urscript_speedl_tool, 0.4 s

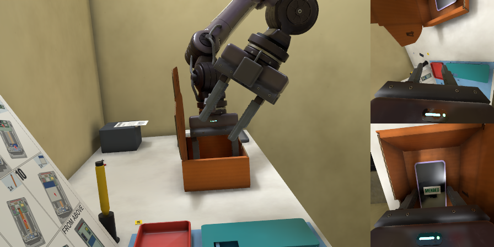R 53 262 809, 0 99 -14, -100 0 3, 76. L 48 118 590, -59 81 2, 75 55 -36, 48. Base. Camera 278, -2 19 98, 100 8 0

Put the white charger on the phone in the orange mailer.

speedl(in_tool([0.004, 0.000, -0.025, 0.00, 0.00, 0.00]), a=5) # right
rq_move(59) # right
speedl(in_tool([0.000, 0.000, 0.000, 0.00, 0.00, 0.00]), a=5) # left
rq_move(143) # left
set_base([0.000, 0.000, 0.000])
